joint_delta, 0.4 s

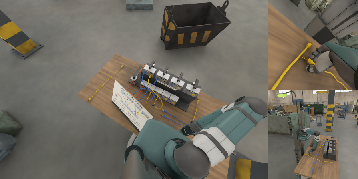R joints 24 79 118 22 171, 204 -73 835, 2 10 -100, -96 28 1, 29, tips 15 24 124, 21 68 125, 4 68 125. Torso joints 880. Base. Head 34 63. Camera -8 208 1812, 38 25 -89, 55 -83 0

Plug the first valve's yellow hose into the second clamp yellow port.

R500503497499499491t500505500i500496500m500495500 B500500500 E500500
